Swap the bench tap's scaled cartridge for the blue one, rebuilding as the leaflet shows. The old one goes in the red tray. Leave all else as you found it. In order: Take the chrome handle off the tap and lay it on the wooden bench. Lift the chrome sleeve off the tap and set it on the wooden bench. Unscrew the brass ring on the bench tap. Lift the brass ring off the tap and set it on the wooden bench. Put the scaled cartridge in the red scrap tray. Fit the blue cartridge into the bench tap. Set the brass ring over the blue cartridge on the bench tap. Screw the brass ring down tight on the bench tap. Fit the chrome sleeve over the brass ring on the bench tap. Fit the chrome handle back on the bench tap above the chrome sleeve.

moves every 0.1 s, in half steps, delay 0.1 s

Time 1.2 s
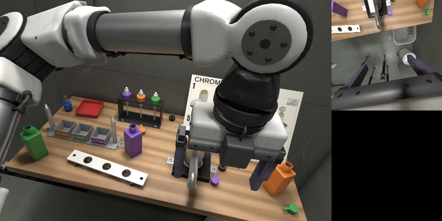C539 R524575299500600500599500486110e444541332

hold
B504503498
B514509494
B528518488
B539525483
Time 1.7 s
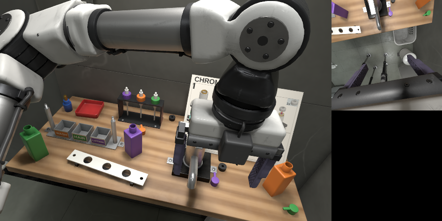C539 R524575303500600500599500484110e443540338

B545529480
B545530480
B540527483
B531520487
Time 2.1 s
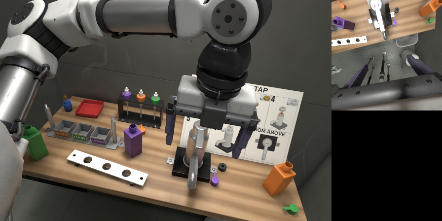C539 R520575319500600500598500479110e442541358

B518511492
hold
hold
hold
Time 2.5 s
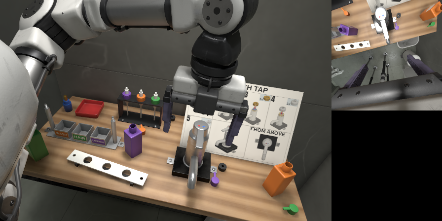C539 R520575322500600500597500477110e442541363

hold
hold
hold
R504502512500500500460
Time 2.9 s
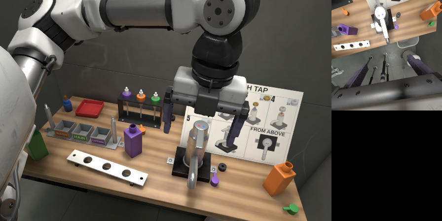C539 R520575322500600500597500477110e442541363

R510508530500500500460
R518514557500498500460
R523518578
R527520592500498500466
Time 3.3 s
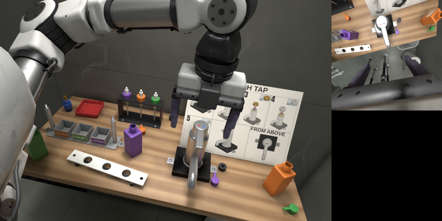C539 R523578333500600500598500478081e442544364

R529524596
R526532585502498499500
R520538567
R512538539
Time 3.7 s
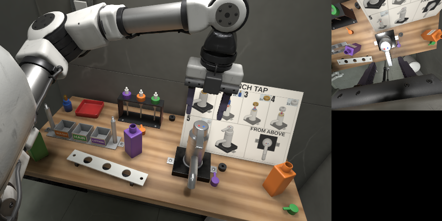C539 R529584351500600499598500479062e443550367

R505530516
R501518502
R500506500
hold
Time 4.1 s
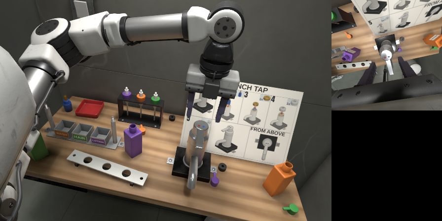C539 R529588353500600500598500479062e442552367

hold
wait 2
R501510502
R502522506
R503534508
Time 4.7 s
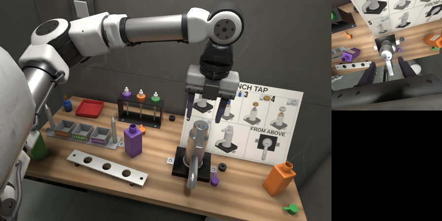C539 R530591354500600500598500479062e442553368

R503542508501500502500
R502546506
R501542502
R500532500
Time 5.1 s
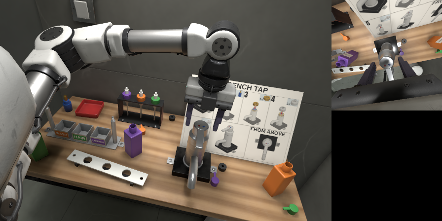C539 R530600355500600500598500479062e442557369

R500520500
hold
hold
R500500500500500500460
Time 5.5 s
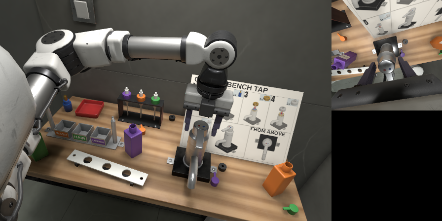C539 R530602355500600500598500479062e442559369

R500500500500500500460
R500502500500500500460
hold
R500500500
R500498500500500500460
R500498500500500500490
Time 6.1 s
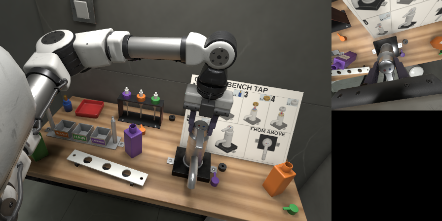C539 R530602355500600500598500479040e442559369

R500498500500500500490
R500498500500500500490
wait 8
R500486500
R500472500
R500458500
R499456498
R498458504
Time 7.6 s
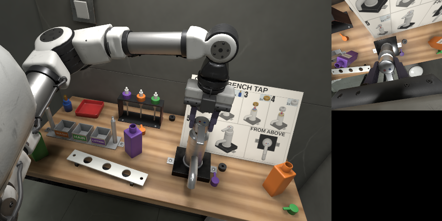C539 R530597355500600500598500479040e442555368

R490458510
R471480524
R452512543500498500500
R438542557e426500498
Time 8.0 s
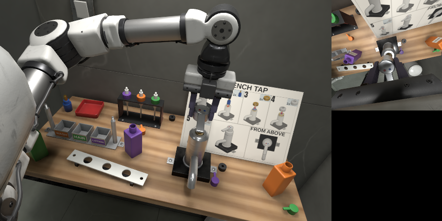C539 R526591358500600501598500479040e437554368

R434560559e422504496
R436572555e430528500
R444584549e442548503
R457596540e454548502
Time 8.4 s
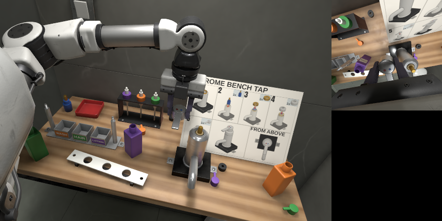C539 R513605371500600500598500480040e421560368

R468602527e467552502
R482604516e481554504
R492598506
R498574501
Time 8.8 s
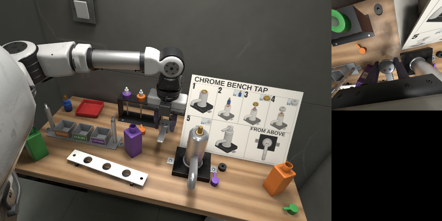C539 R507627376500600500598500480040e417571369

R500546500
R500520500
hold
hold
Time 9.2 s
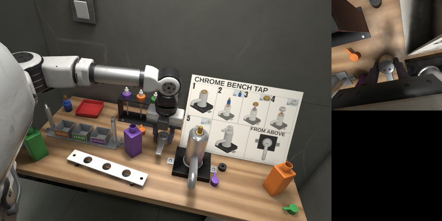C539 R507636376500600500598500480040e416574369

hold
R500510500
R500520500
R500524500
R500518500
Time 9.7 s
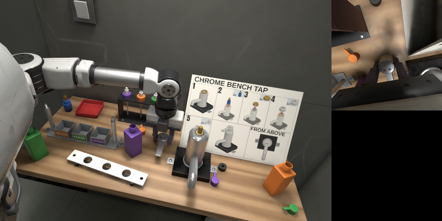C539 R507638376500600500598500480040e417575369

R500510500
R500506500
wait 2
R500502500500498500515
R500498500
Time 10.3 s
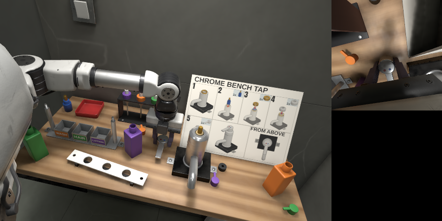C539 R507640376500600500598500480040e417576369

hold
R500496500
R500484500500504500500
R500468500500506500500
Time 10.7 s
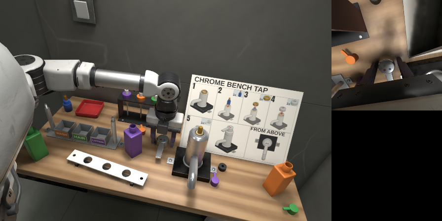C539 R507639376500600500598500481055e417575369

R500442500500510500500
R500418500500514500500
R500402500498518501500
R502396499498520501500
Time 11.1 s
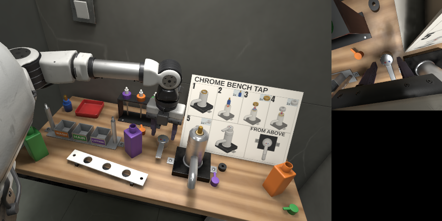C539 R507625376500600500596500472055e417567368

R506394495500520500500
R515398486500520500518
R533410470500522500500
R551426454500524500500
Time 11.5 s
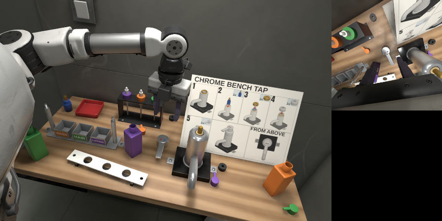C539 R509603374500600500591500458055e421557367

R565448444500522500500
R572468436500520500500
R570494437498520501500
R561514444500520500500
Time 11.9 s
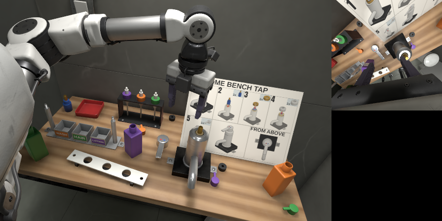C539 R523593361500600500583500443073e436552368

R540538463500518500500
R520554483499512498500
R506558495499506498500
R502554499
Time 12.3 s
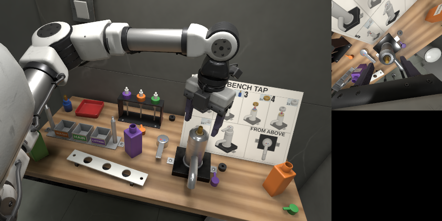C539 R530601355500600500576500435073e442557369

R499540498
R498526501
R498512501
hold
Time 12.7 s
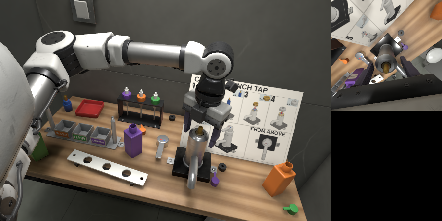C539 R530609355500600500575500434073e441560370

R500502500
R500500500500500500460
R500500500500500500460
R500500500500500500460
hold
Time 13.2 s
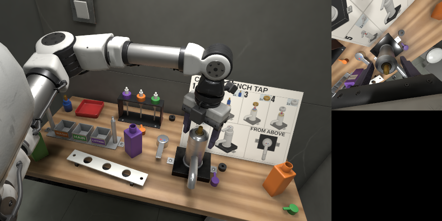C539 R530609355500600500575500434073e441560370

hold
R500500500500500500460
R500500500500500500490
R500500500500500500490
R500500500500500500490
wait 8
R500502500
hold
hold
R500488500
